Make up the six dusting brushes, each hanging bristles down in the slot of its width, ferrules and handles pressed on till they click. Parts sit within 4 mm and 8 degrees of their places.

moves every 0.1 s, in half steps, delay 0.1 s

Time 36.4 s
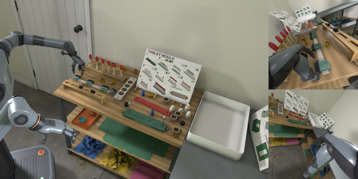C541 R434703408500600500594500534096t517487622i529606623m506607625r482607621e349714376 L409776620491595471404499527035t517489624i527419625m506456575r487460567e306711623

hold
L500514500499498501500t500498500i500503500
L500528500t500496500i499505500
L500530500
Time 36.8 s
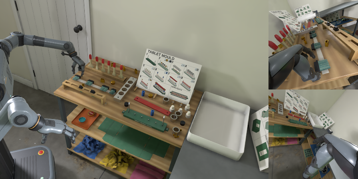C541 R434703407500600500594500534096t517487622i529606623m506607625r482607621e349714376 L408778620490595470403498526034t517488624i527420625m506456575r487460567e306712623

L499522501t500496500i499505500
L500512500t500497500i499505500
Lt500496500i499505500
Lt500496500i499506500
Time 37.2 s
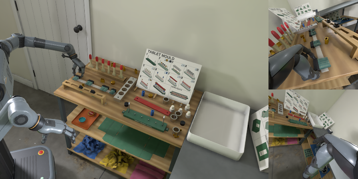C541 R434703408500600500594500534096t517487622i529606623m506607625r482607621e349714376 L408782620490595470403498526027t517485624i526426625m506456575r487460567e307714622

Lt500496500i499506500
hold
Lt501490498i499509497m500500498r500500498
Lt501490498i499510497m500500497r500500497
